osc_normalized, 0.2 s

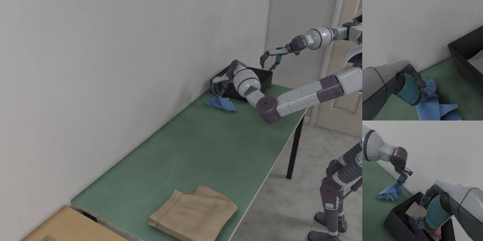R 652 -202 1065, 32 11 -94, 89 31 34, 35, tips 22 30 153, 30 86 154, 5 85 155. L 879 62 915, 4 0 -100, -98 -17 -4, 0, tips 22 -44 154, 30 -65 155, 6 -65 155. Base. Camera 28 1832 1905, 47 -71 -52, -84 -54 -2

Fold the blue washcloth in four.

[0.000, 0.000, 0.000, 0.000, 0.000, 0.000, 0.42, 0.000, 0.000, 0.000, 0.000, 0.000, 0.000, 0.000, 0.000, 0.000, -0.014, 0.022, 0.066, 0.000, -0.014, -0.030, 1.00, 0.000, 0.000, 0.000, 0.000, 0.000, 0.000, 0.000, 0.000, 0.000, 0.000, 0.000, 0.000]
